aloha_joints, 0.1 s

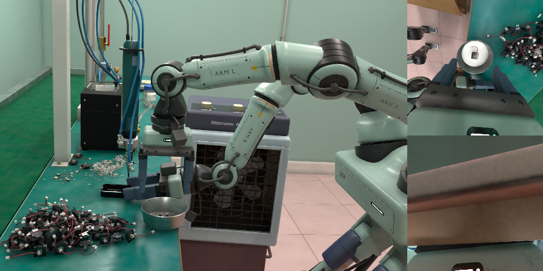R joints -33 74 -23 78 -144 53 163, 606 21 18, 98 -6 -20, 6 100 0, 56. L joints -3 55 12 47 -32 75 -74, 531 147 80, 0 0 -100, 100 1 0, 80. Torso joints 271. Camera 567 1010 451, -12 -95 -28, -99 10 7
[-0.052, 0.957, 0.213, 0.812, -0.561, 1.315, -1.298, 0.85, -0.581, 1.296, -0.405, 1.363, -2.516, 0.918, 2.844, 0.60, 0.271]

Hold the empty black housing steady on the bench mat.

[-0.052, 0.957, 0.213, 0.812, -0.561, 1.316, -1.298, 0.85, -0.581, 1.295, -0.404, 1.363, -2.517, 0.918, 2.845, 0.60, 0.271]
